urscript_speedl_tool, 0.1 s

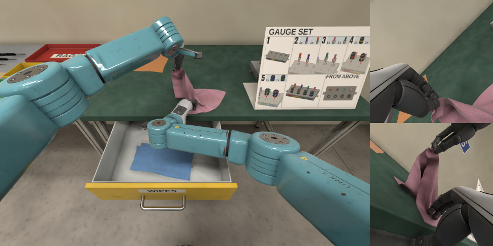R 15 460 451, 28 83 49, 42 -56 71, 46, tips 15 16 124, 21 77 125, 4 77 125. L -24 319 572, 1 97 25, -5 25 -97, 0, tips 15 -45 122, 18 -56 125, 3 -52 122. Base. Head 0 49. Camera 1312, 0 75 66, 100 0 0

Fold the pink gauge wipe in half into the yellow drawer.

speedl(in_tool([0.000, -0.006, 0.017, 0.00, 0.00, 0.00]), a=5) # right
rq_move(132) # right
set_thumb([0.000, 0.000, 0.000]) # right
set_index([0.000, 0.000, 0.000]) # right
set_middle([0.000, 0.000, 0.000]) # right
speedl(in_tool([0.000, 0.000, 0.000, 0.00, 0.00, 0.00]), a=5) # left
rq_move(255) # left
set_thumb([0.000, 0.000, 0.000]) # left
set_index([0.000, 0.000, 0.000]) # left
set_middle([0.000, 0.000, 0.000]) # left
set_base([0.000, 0.000, 0.00])
set_head([0.00, 0.00])
